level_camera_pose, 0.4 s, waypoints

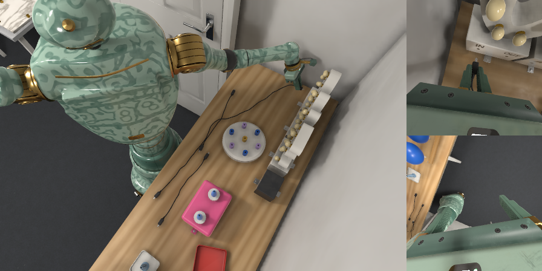R -733 633 -49, 0 100 0, -98 0 -22, 110. L 444 1032 718, 42 87 -26, -52 -1 -85, 13. Base. Camera 1102, -2 91 41, 100 2 0
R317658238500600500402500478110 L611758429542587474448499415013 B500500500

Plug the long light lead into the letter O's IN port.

L615762426542587473447499415000
